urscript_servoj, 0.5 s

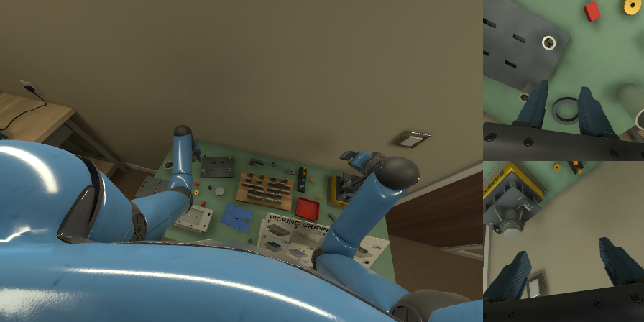R joints 10 10 140 0 -112 16, 501 -290 384, 61 -10 -79, 38 91 18, 94. L joints 24 20 74 0 -95 10, 520 407 93, 0 0 -100, -55 84 0, 42. Torso joints 841. Base. Camera 97 18 902, 51 14 -85, 27 -96 0
servoj([0.1769, 0.1733, 2.4466, 0.0046, -1.9568, 0.2866]) # right
rq_move(0) # right
servoj([0.4115, 0.3555, 1.2970, 0.0023, -1.6554, 0.1710]) # left
rq_move(141) # left
set_torso([0.841])
set_base([0.000, 0.000, 0.0000])

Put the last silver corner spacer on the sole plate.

servoj([0.6510, 0.0966, 1.6436, -0.0012, -1.7396, 0.2008]) # left
